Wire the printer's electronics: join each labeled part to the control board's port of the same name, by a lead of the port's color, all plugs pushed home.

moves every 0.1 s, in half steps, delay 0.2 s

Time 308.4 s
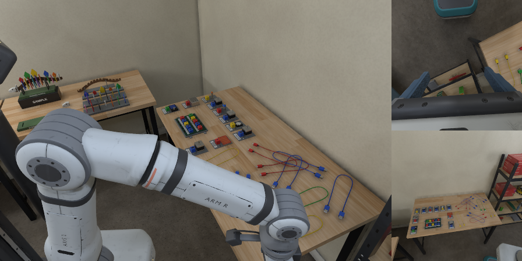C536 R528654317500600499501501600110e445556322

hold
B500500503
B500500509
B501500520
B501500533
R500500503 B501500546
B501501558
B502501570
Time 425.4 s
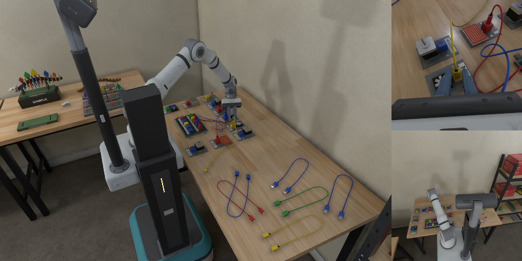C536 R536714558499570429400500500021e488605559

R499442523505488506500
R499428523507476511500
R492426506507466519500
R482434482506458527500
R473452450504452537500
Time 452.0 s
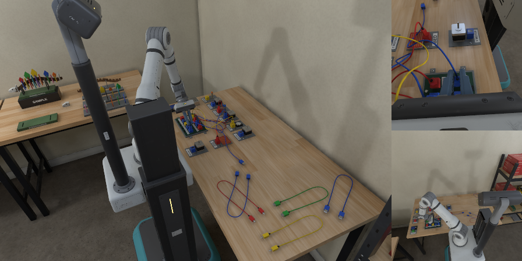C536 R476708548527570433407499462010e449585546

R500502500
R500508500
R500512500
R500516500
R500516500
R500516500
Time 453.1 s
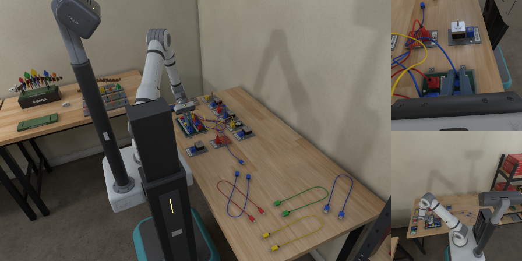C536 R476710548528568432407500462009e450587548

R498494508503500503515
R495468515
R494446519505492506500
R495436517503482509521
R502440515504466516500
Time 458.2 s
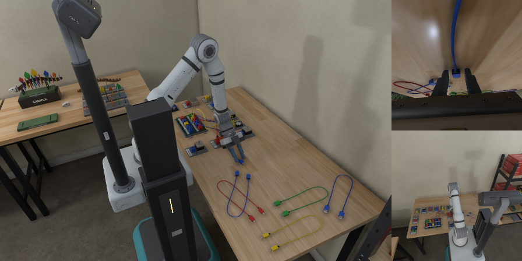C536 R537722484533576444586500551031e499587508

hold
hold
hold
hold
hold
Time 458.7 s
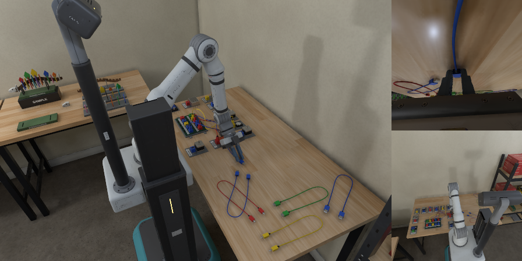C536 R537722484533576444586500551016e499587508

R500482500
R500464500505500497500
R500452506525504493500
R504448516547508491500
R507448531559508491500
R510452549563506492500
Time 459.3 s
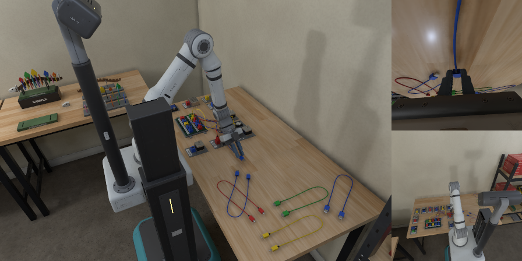C536 R537713486535583457587488548016e491576500

R516462565562504496500
R516470572560502502500
R512480556544500505500
R509486538530498503500
R510490530520498502500
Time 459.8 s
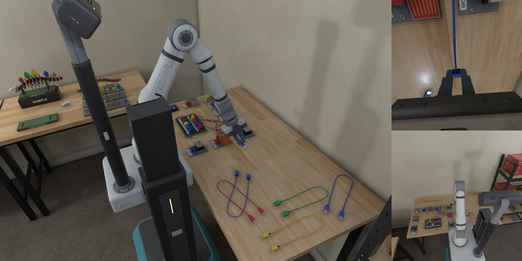C536 R540704500536593501588466533016e480566488

R505492525518498503500
R504492522517498505500
R504490522517498505500
R506490527519498506500
R509482547532496512500
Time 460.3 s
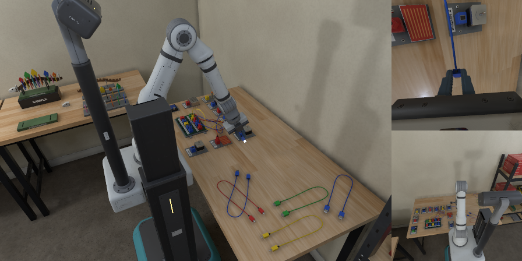C536 R542702507533593517589463528016e480565486

R512472571546492520500
R515462588555486527500
R514460592555482533500
R511464587549478538500
R510472578542474540500
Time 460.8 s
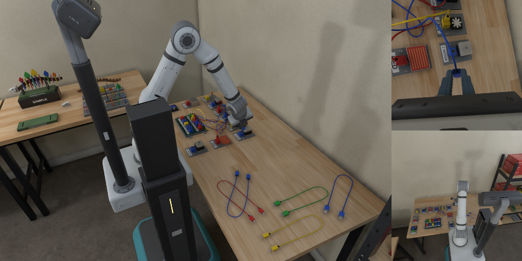C536 R544695524513584553593471523016e486569484

R503498559533474541500
R497526537525478543500
R495540517517484534500
R496538505509492519500
R498522501
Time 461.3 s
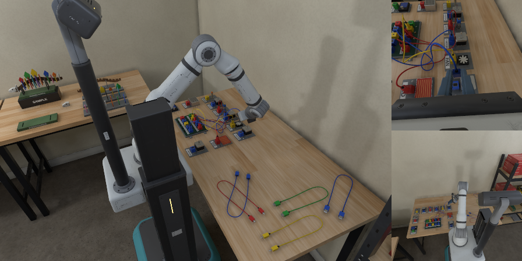C536 R545696537474564572593497537016e505585486

R500508500
R500502500500500500500
hold
hold
R500508494498500499500
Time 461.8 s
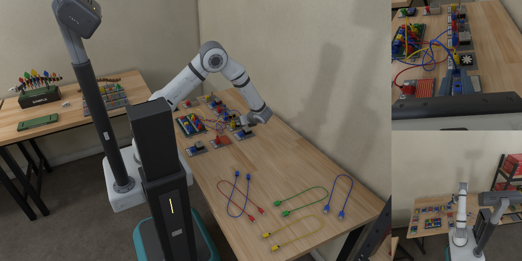C536 R545699537471562573593499538016e508588486

R500518485
R500532485
R500540492
R501538498
R500532500
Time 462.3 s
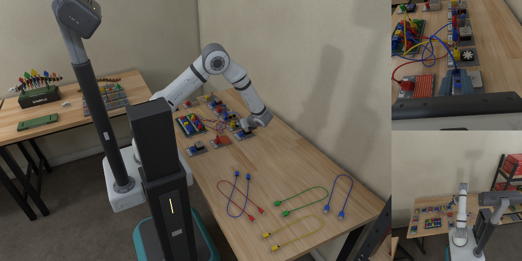C536 R545705535471563572593500538016e511591486

R500524500
R500520500
R500516500
R500516500
R500514500
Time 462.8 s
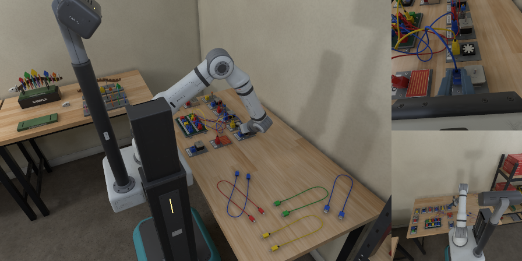C536 R545711535471563572593499538016e514595486

hold
R499508502
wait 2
R499504502
R499500502498500499510
R499498502498500499508
hold
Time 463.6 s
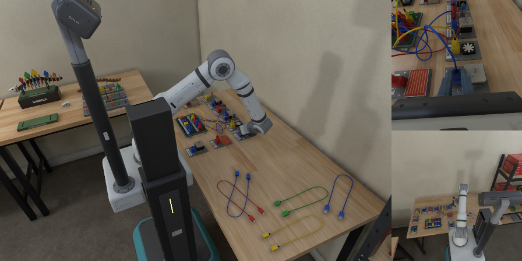C536 R545712535471562573593499538016e514596486

hold
R500498500
R496486505
R493470515
R493474515
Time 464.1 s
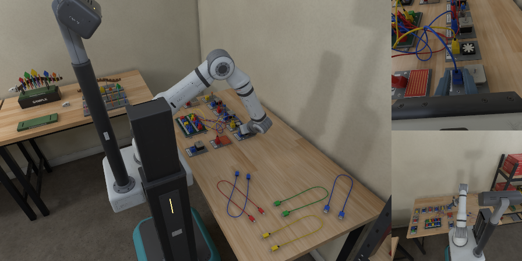C536 R545711535471563572593499538024e513595486

R496492507
hold
hold
R500500500500500500486
hold
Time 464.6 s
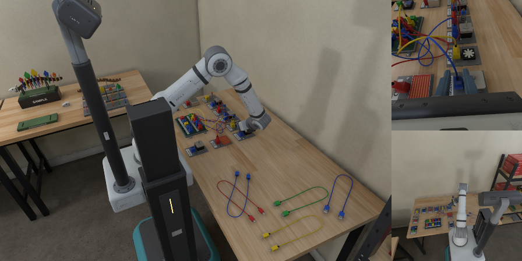C536 R544708537471563572593499538024e512593487

hold
hold
hold
R500504500
R500512500
R500516500
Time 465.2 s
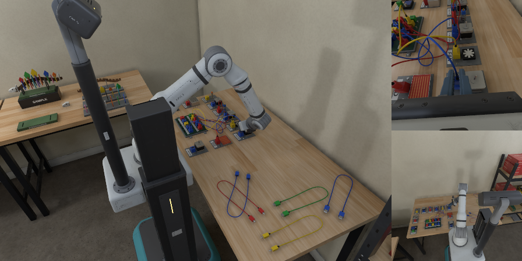C536 R544708537471563572593499538009e512593487

R500516500
R500520500
R499526502
R499520502
hold
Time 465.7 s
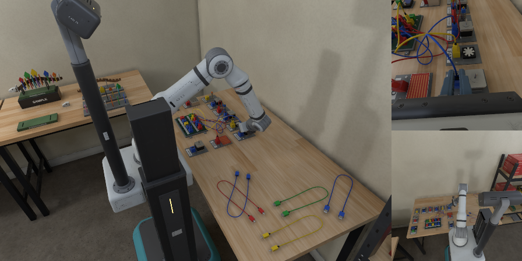C536 R544710537471562573593499538009e513595487

R499520502496500501500
hold
hold
R502496492496500499516
R508472481494502498500
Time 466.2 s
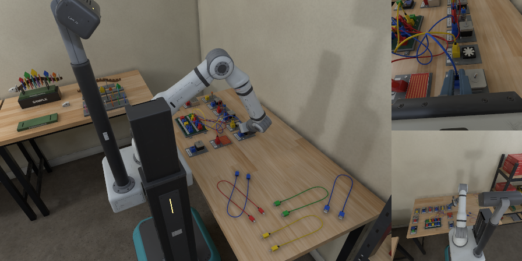C536 R544710537470561573592499538009e514596487

R514452469495508494500
R517446457495516488521
R525458445493532481500
R528472435488544478500
R525488424482550476500
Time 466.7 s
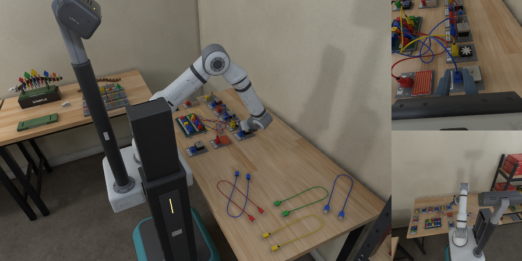C536 R547702530480565573595495530031e506585481

R525500418475552478500
R525508409470550481500
R523508404466548481500
R522508400463546485500
R521506398459544490500
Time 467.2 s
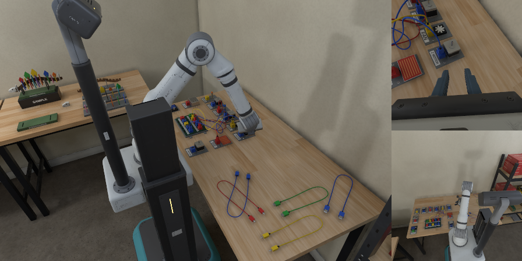C536 R553700512520576561598479493031e495575475

R518508393456540495500
R517508388450538499500
R516506384447534503500
R517504382446530507500
R516504379448532512500
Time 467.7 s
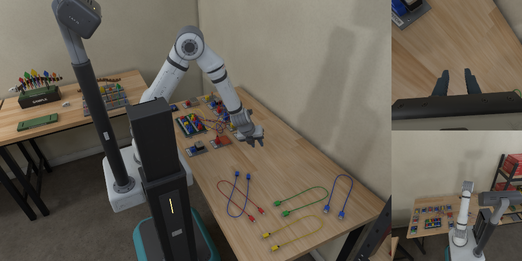C536 R558702481543590512587463468031e487569474

R513502381452538515500
R510502386459544519500
R508502392466548523500
R507502395475552526500
R505502401483554528500
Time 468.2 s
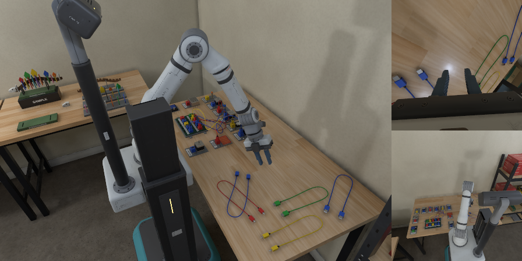C536 R561703451526589463580459456031e495574473

R504504405491556529500
R502504411500556527500
R502506417509554526500
R501510427515552526500
R500524446520542525500
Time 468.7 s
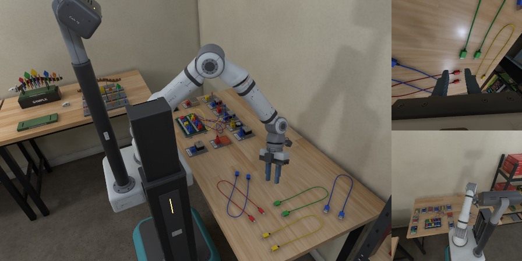C536 R561703426482587454559473424031e508588461

R498536466523534522500
R496540484520522517500
R497534497513514512500
R499520502506506506500
R499508502
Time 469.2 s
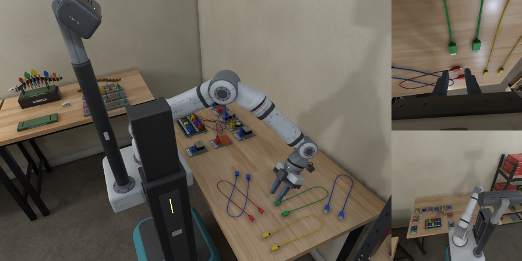C536 R561711416454586480536497407031e517606449

hold
hold
R515506507497496511500
R528518513491494524500
R531532516488492534500
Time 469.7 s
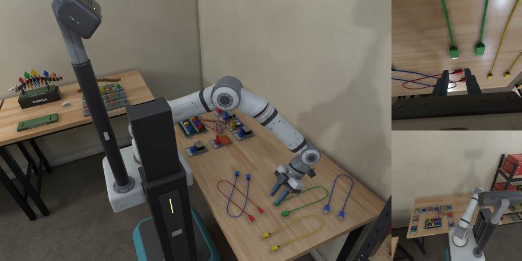C536 R561712416452586482534499406031e519609449

R523536513488494534500
R508532507491498522500
R499526502
R496514499
hold
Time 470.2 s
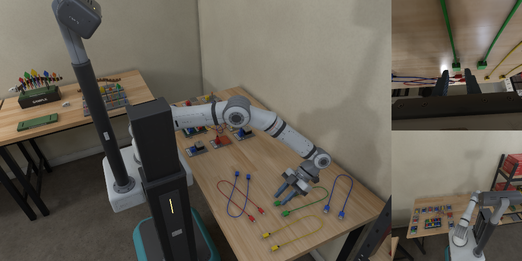C536 R566720419434570473538500407031e528631453

hold
R500500500500500500469
hold
hold
hold
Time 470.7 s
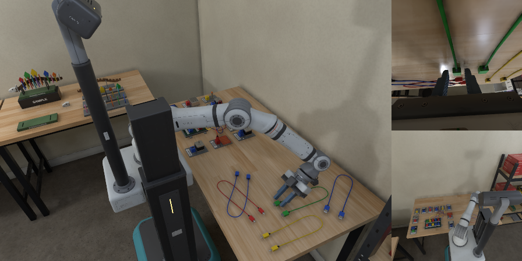C536 R566721419434570473538500407026e528632453

hold
hold
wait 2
R500480500
R500458500497502497500
R502432501488510490500
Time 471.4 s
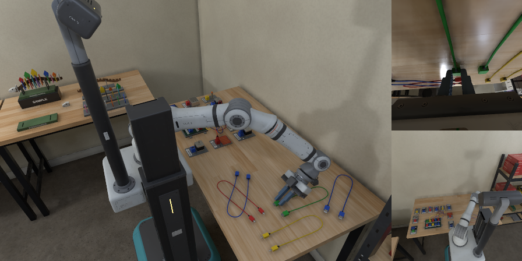C536 R566721419434570473538500407016e528631453

R504414501480520483500
R512392502474528475500
R519376499472532468500
R523368501469536464500
R525368499470538462500
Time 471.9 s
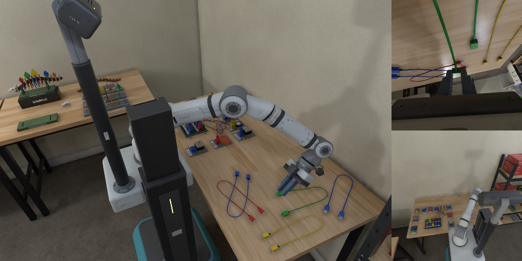C536 R568700419440575471522481404016e521611454

R525370499471538458500
R525370499473538458500
R525372501475538457500
R527374500478538456500
R527376500480538454500
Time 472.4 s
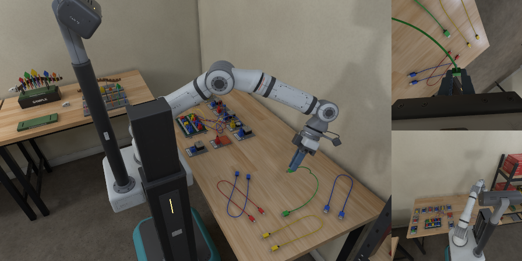C536 R574666418460585467478456413016e509591457

R525376499482538455500
R523388501486536458500
R521400500489532461500
R519414499491526466500
R517424499492524470500
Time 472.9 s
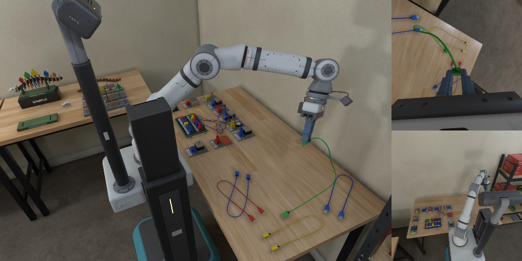C536 R580635418483591463435461434016e499579460

R516430501494522473500
R516430501496522472500
R515428498496522472500
R513430498497522470500
R515432500498520472500
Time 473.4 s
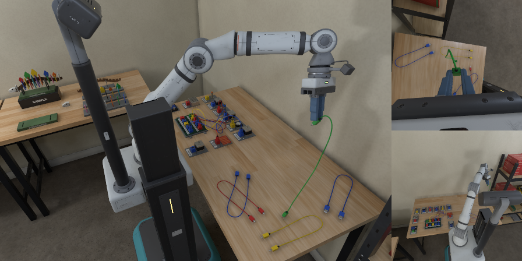C536 R585616418500592460415479452016e495576461

R512434502499518475500
R509444498499514481500
R504456499499508489500
R500474500
hold
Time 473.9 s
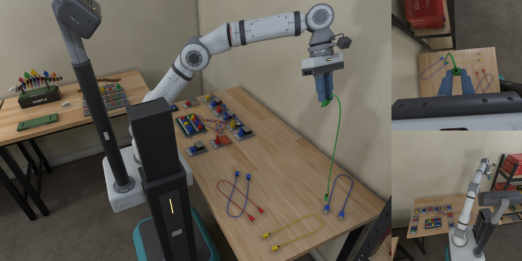C536 R588600418513590457406498466016e494574461

hold
hold
hold
hold
hold
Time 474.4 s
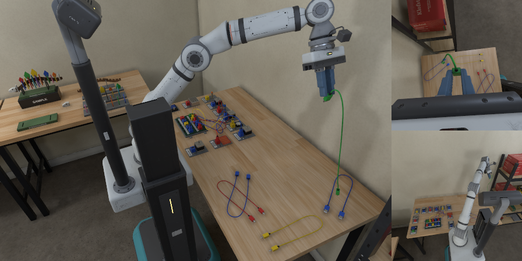C536 R588598418513589457406498467016e494575461

hold
hold
hold
hold
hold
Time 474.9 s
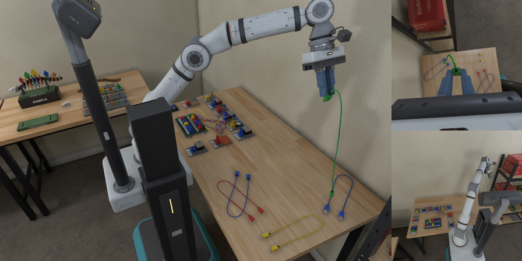C536 R588598418513589457406498467016e494575461

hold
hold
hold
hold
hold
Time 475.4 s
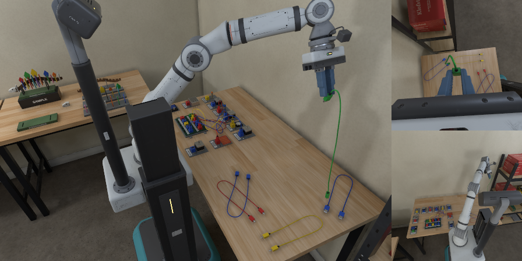C536 R588598418513589457406498467016e494575461

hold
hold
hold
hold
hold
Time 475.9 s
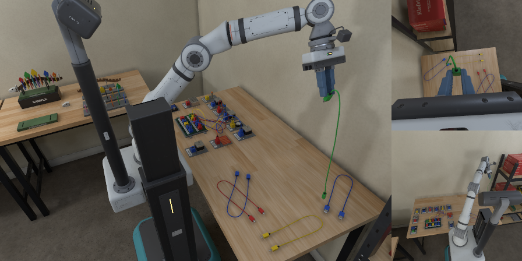C536 R588598418513589457406498467016e494575461

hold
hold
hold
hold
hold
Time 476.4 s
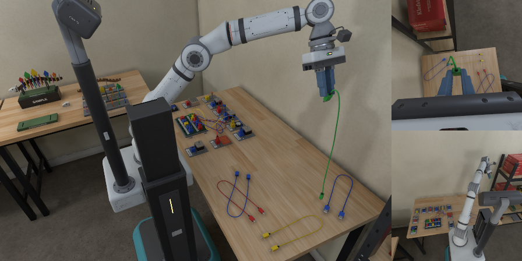C536 R588598418513589457406498467016e494575461

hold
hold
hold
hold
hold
